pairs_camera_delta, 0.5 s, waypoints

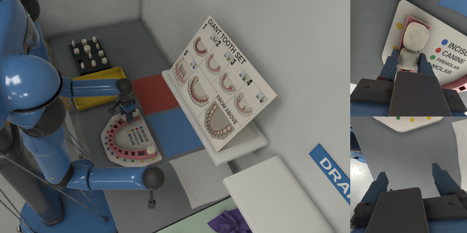R -119 259 1173, -22 25 94, 94 -21 27, 94. L -242 -1 1446, -10 57 81, 63 67 -39, 43. Base. Camera 1252, 10 -57 -81

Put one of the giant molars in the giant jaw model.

R: position x=+0 y=+0 z=+0 | L: position x=+0 y=+2 z=+2 grip=-18 | base forward=+0 left=+0 turn_left=+0.0
